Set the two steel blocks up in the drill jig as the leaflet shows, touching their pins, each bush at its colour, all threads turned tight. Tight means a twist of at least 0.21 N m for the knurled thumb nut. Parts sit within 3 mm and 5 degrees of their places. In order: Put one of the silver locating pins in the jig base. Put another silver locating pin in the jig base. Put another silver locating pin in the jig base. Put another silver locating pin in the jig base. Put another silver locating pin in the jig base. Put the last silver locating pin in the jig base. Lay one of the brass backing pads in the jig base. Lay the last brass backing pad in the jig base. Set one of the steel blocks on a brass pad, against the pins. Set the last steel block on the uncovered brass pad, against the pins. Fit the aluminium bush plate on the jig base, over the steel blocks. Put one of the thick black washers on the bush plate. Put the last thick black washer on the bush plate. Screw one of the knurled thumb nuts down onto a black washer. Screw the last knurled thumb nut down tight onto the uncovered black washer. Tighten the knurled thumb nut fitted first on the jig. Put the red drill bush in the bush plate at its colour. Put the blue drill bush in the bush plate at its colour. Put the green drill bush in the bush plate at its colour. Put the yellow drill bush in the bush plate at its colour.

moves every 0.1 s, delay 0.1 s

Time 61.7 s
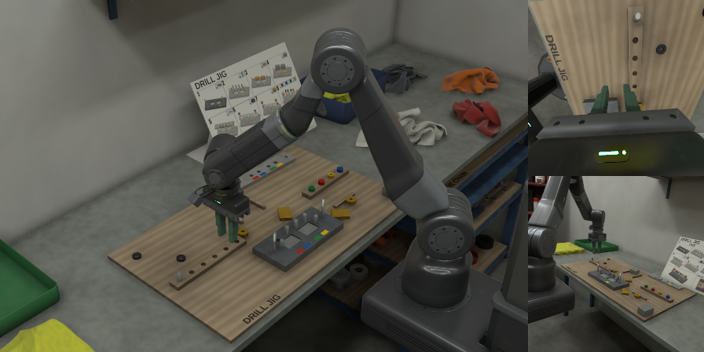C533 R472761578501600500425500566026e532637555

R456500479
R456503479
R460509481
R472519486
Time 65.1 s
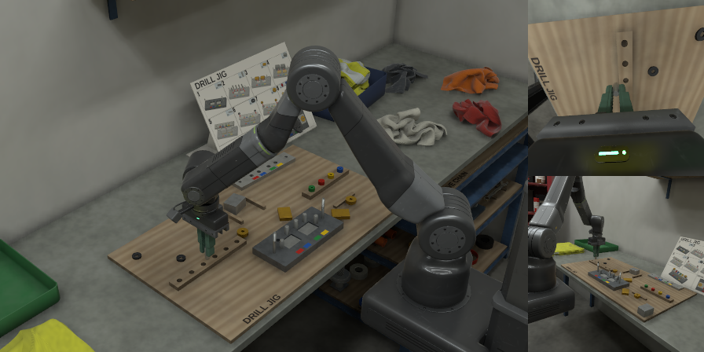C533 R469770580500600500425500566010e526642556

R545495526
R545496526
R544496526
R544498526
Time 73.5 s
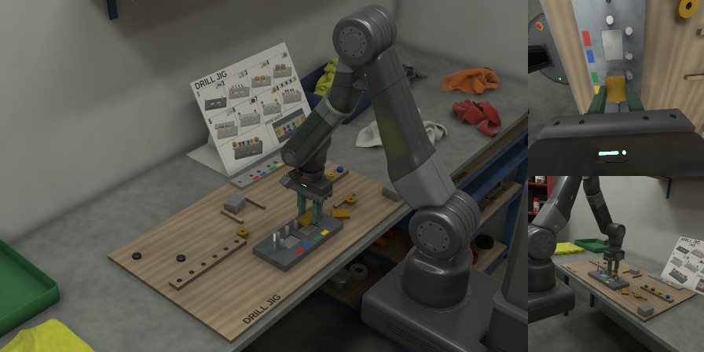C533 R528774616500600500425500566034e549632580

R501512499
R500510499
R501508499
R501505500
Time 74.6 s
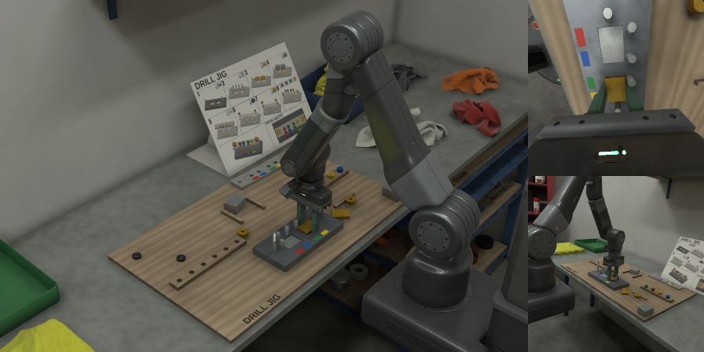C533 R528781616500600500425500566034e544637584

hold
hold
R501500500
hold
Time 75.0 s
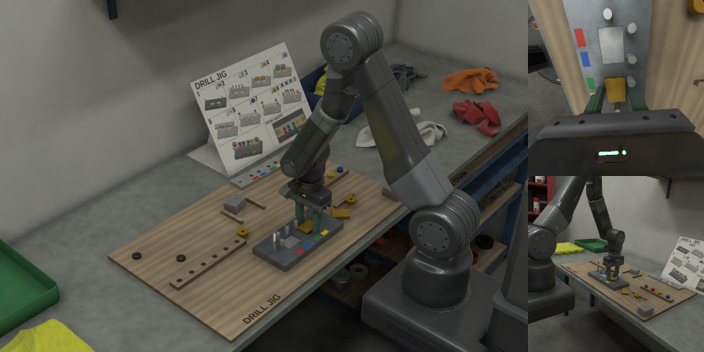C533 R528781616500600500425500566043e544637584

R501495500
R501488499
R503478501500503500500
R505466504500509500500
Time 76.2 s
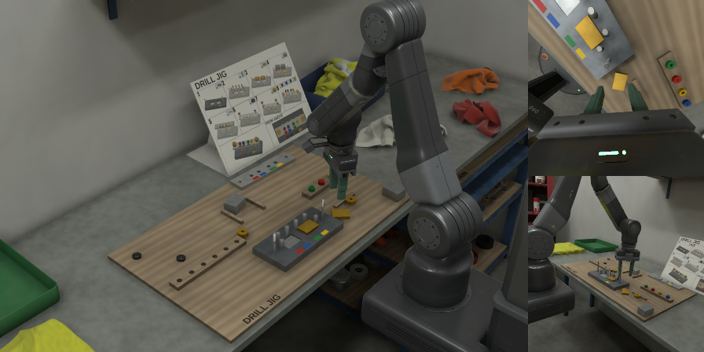C533 R550769636500600499477501597043e563631591

R506529505501518500500
R503520501500513499500
R501510499500508500500
R500503499
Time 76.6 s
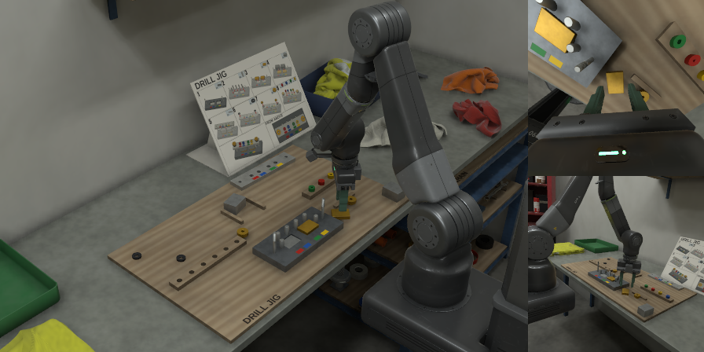C533 R551778637500600500497500600043e559636598

hold
hold
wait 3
R500500498
hold
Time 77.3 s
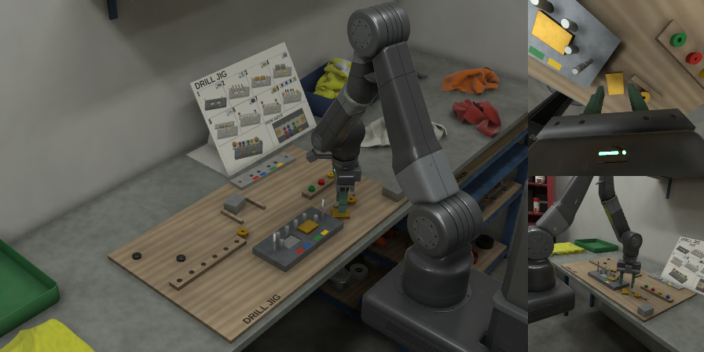C533 R551779637500600500498500600043e559636598

R500499499
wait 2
R500508499
R500515499500499500500
R501515500
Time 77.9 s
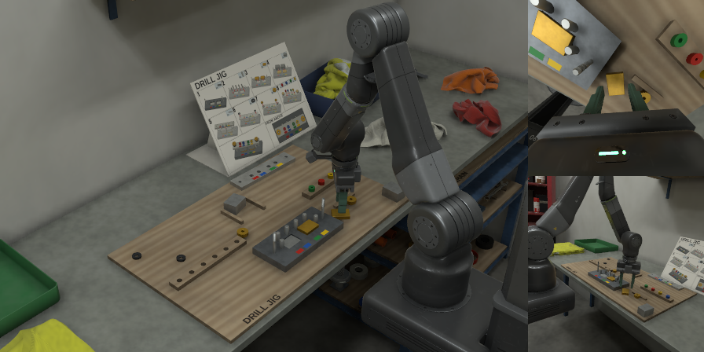C533 R551781637500600500498500600043e557639601

R501511500
R501506499
hold
R500502499500500500460
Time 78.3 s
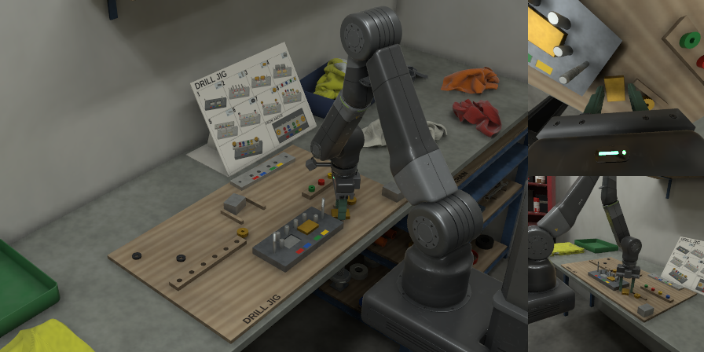C533 R551785637500600500497500600043e556640603

R500502499500500499460
R500501499500500499460
R500501499499500500500
R500501499500500500490
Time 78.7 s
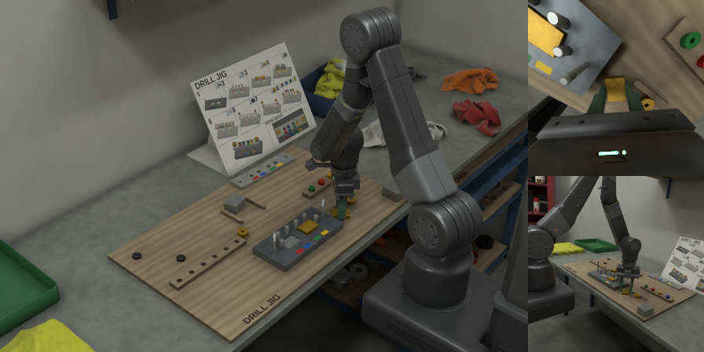C533 R551785637500600500497500600034e556641603

R500501499500500500490
R500497499500499500490
R500490499
R500477498500496500500
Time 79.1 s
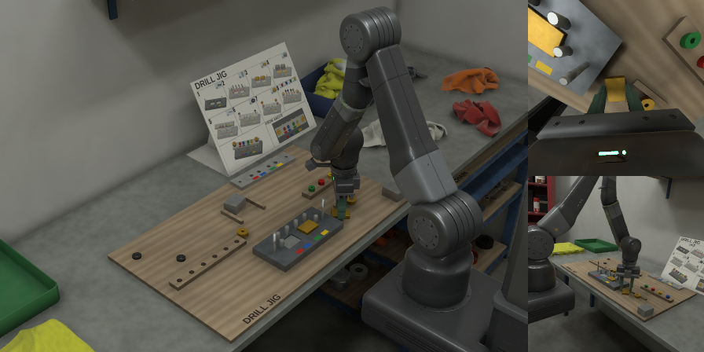C533 R551785637501600500497500600034e556640602

R499462497500492501500
R496454494500489501500
R491453490500486500500
R482462482500484499500
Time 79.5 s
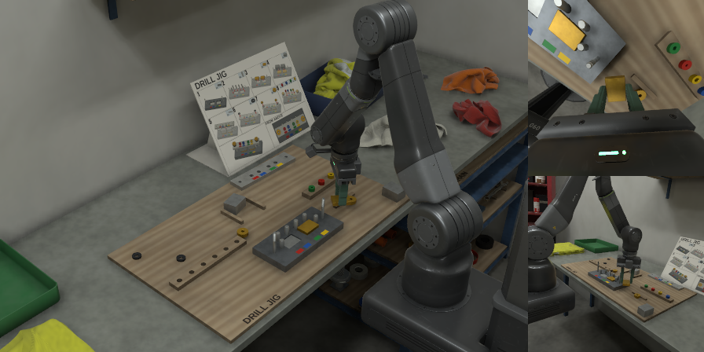C533 R550768636500600500483500599034e565629587

R473476473500483500500
R468489467500483500500
R466496465499483500500
R464499464499483500500
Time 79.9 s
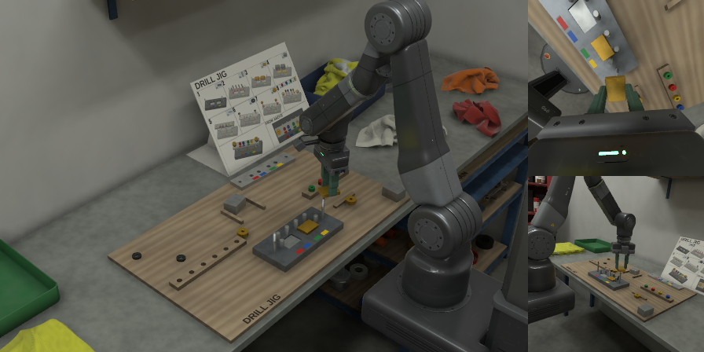C533 R538759624501600501459500591034e563625575

R464500464500483501500
R466504465500483501500
R468510466499484501500
R473519473499485500500
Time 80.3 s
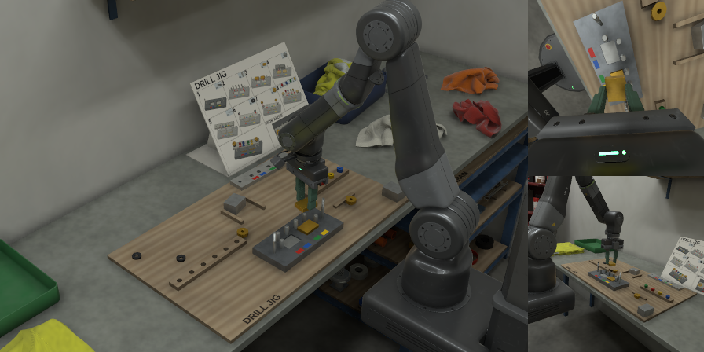C533 R522760608501600500436500577034e556626568

R484527484500488500500
R493528493500492501500
R498520498
R501510499
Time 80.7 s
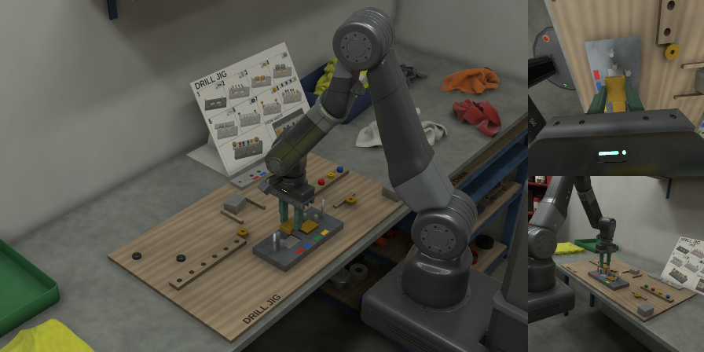C533 R516771602500600500425500566034e546631570

hold
R501500500
R501499500500499500500
R501499500
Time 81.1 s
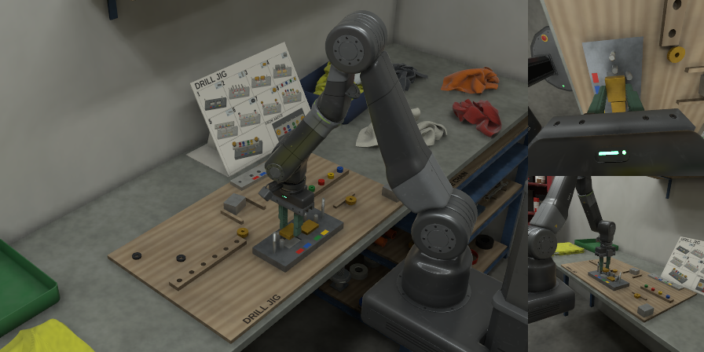C533 R516773602500600500425500566034e545632571

hold
R501500500
R501503500501500499500
R501506500
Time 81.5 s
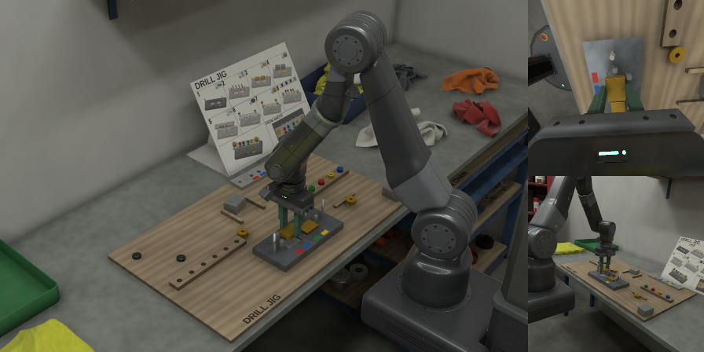C533 R516773602500600500425500566034e545632571

R500510500501500500500
R501511500
R501510499
R501508499
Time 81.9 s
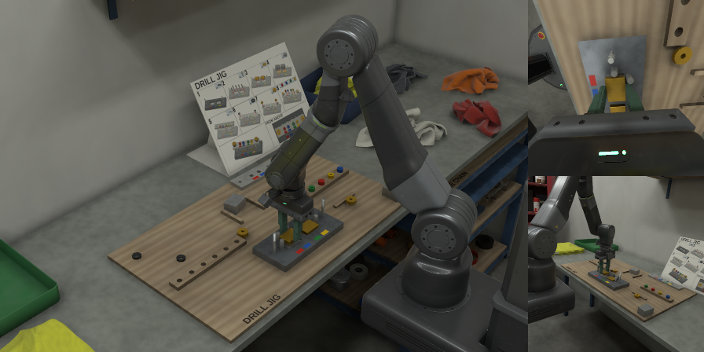C533 R516778602501600501425500566034e540635572

R501506499
R500503500
hold
hold
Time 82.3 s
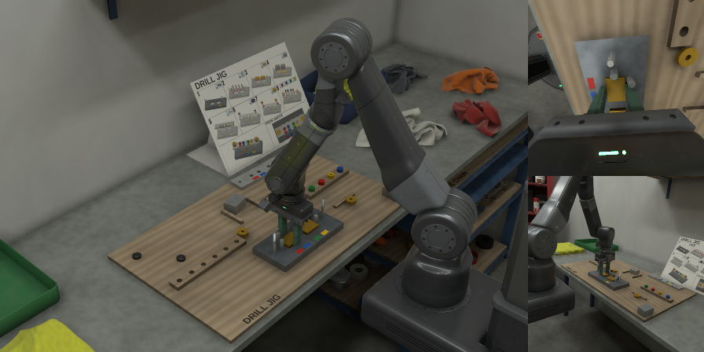C533 R516780602501600501425500566034e538637573

R501500500500500500510
R501500500500500500509
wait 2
R501498499
R501492499
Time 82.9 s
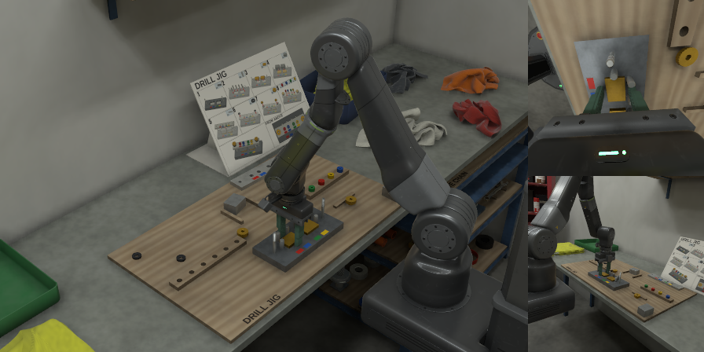C533 R516780602501600501425500566043e538637573

R499485502
R491478511500499500500
R483475520500497500511
R476482529500496500500
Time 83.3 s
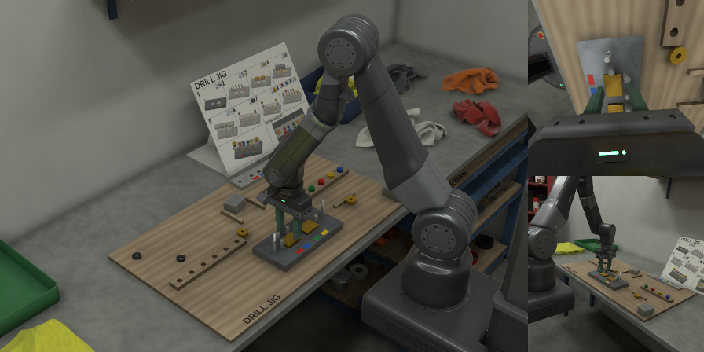C533 R513773605501600501424500565043e543633572

R471491534500496500500
R468497536500496500500
R468498537500495501500
R469497537500495501500
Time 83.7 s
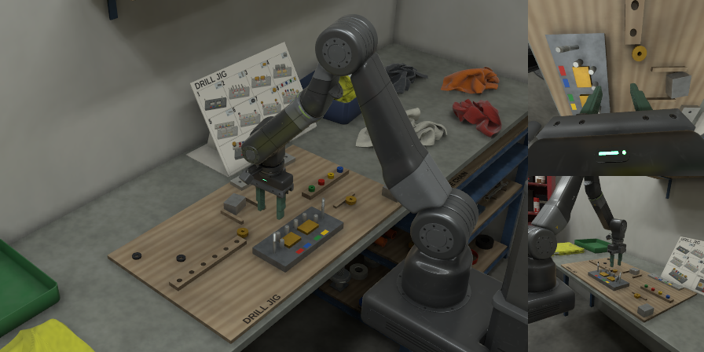C533 R500769620501600501420500560054e538639580

R469497536500495500500
R468497536500495500500
R469499535500495501500
R475505530500495501500
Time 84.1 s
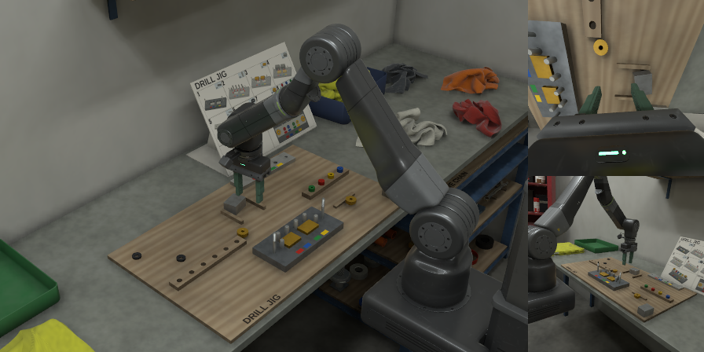C533 R485768637501600500415501553054e531648588

R481511523500496501500
R489513513500497501500
R496511504500498500500
R500506500
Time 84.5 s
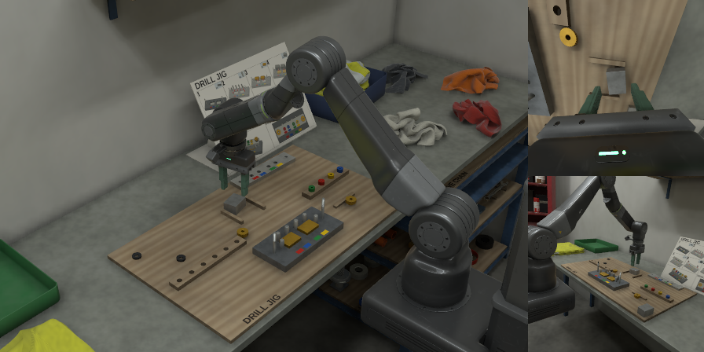C533 R478773645500600500413501548054e527655593

hold
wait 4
R501499500
hold
hold
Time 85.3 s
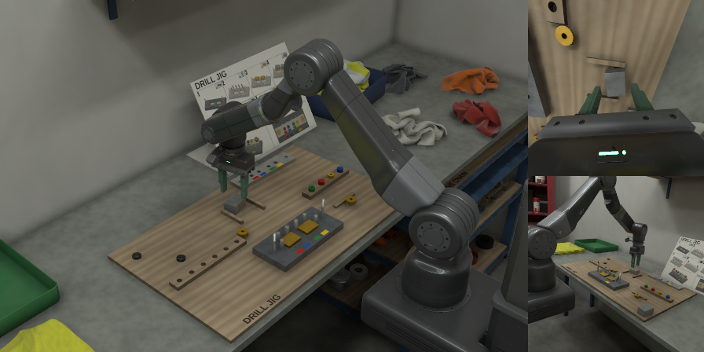C533 R478774645501600500412501548054e526656594

hold
R501509500
R502518500
R501518500
R501513499
